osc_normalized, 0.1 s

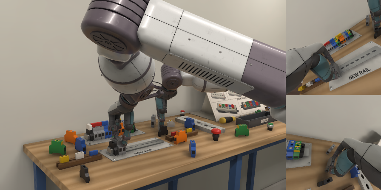R 913 133 51, 2 -2 -100, 91 -42 3, 19, tips 23 30 153, 24 82 155, 9 56 78. L 758 403 56, 3 2 -100, -98 -17 -4, 20, tips 22 -29 153, 23 -82 154, 9 -55 79. Camera -262 860 451, 86 -46 -20, -47 -88 2

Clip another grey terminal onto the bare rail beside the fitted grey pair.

[0.000, -0.001, 0.007, 0.000, 0.000, 0.000, 0.94, 0.000, 0.000, 0.000, 0.000, 0.000, 0.000, 0.000, 0.000, 0.000, -0.001, 0.001, 0.008, 0.000, 0.000, 0.000, 0.66, 0.000, 0.007, 0.000, 0.000, 0.000, 0.000, 0.000, 0.000, 0.000]
